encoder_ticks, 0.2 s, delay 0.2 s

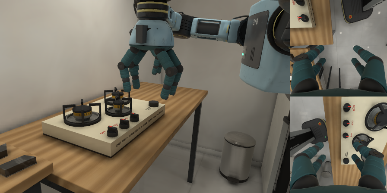R joints 93 16 -78 92 93 -102 91, 439 -3 261, 0 0 -100, 97 -25 0, 70, tips 18 -44 131, 19 43 131, -19 43 131, -19 -43 131. L joints 103 74 -86 127 103 -100 39, 369 264 262, 0 -1 -100, -96 28 0, 70, tips 19 43 131, 19 -43 131, -19 -43 131, -19 43 131. Torso joints 708. Base. Camera 289 671 361, 20 -94 -28, -97 -22 3
3106,2234,1156,3098,3109,886,3087,70,18,-44,131,19,43,131,-19,43,131,-19,-43,131,3218,2886,1068,3495,3218,908,2487,70,19,43,131,19,-43,131,-19,-43,131,-19,43,131,708,0,0,2048

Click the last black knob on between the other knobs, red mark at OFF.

done
